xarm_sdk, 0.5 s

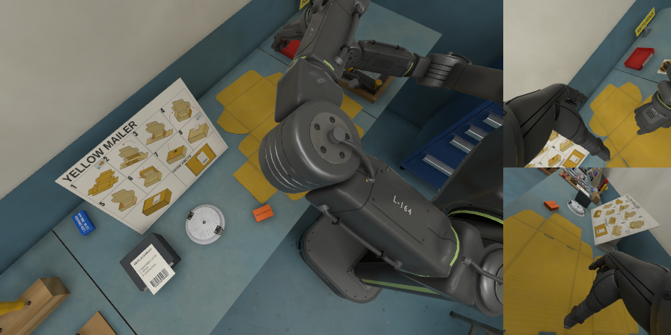R 537 -55 114, 0 0 -100, 34 94 0, 60, tips 13 -11 103, 13 88 104, 5 37 63, -8 34 55, -18 32 50. L 570 18 354, -4 1 -100, -99 13 4, 81, tips 13 10 103, 18 -89 104, 3 -90 105, -11 -90 102, -24 -88 86. Base. Camera 287 425 800, 29 -24 -93, -69 -72 -3
right.set_servo_cartesian([537.4, -55.1, 113.9, 179.8, -0.3, 160.2])
right.set_gripper_position(634)
right.move_thumb(12.7, -10.6, 103.2)
right.move_index(12.8, 87.6, 104.3)
right.move_middle(5.1, 36.6, 62.7)
right.move_ring(-8.4, 33.7, 55.5)
right.move_little(-17.5, 32.5, 50.4)
left.set_servo_cartesian([570.5, 18.4, 354.0, 177.4, 0.0, -97.2])
left.set_gripper_position(850)
left.move_thumb(12.6, 10.3, 103.3)
left.move_index(17.7, -89.1, 104.2)
left.move_middle(3.4, -89.6, 105.2)
left.move_ring(-10.5, -90.1, 102.1)
left.move_little(-23.7, -87.9, 85.7)
base.move(0.0, 0.0, 0.0)

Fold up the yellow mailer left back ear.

right.set_servo_cartesian([537.7, -55.0, 113.7, 179.9, -0.3, 160.3])
right.set_gripper_position(633)
right.move_thumb(12.5, -10.3, 103.3)
right.move_index(13.1, 89.0, 104.2)
right.move_middle(5.1, 36.3, 62.9)
right.move_ring(-8.4, 33.7, 55.4)
right.move_little(-17.2, 32.5, 50.2)
left.set_servo_cartesian([589.4, 24.2, 285.5, 176.3, -7.2, -132.3])
base.move(-0.1, -0.1, 0.0)
